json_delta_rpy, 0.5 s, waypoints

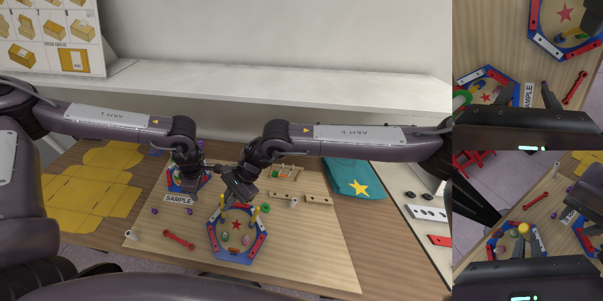R 337 53 146, -41 41 -82, 71 70 -1, 10. L 399 167 100, 0 0 -100, -100 0 0, 58. Base. Camera 135 15 622, 68 11 -73, 16 -99 0

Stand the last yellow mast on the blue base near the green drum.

{"right": {"position": {"x": -1.8, "y": 3.6, "z": -5.3}, "rotation": {"roll": 0.3, "pitch": -0.4, "yaw": 0.6}, "grip": 0.00}, "left": {"position": {"x": 0.0, "y": -0.9, "z": 0.3}}}
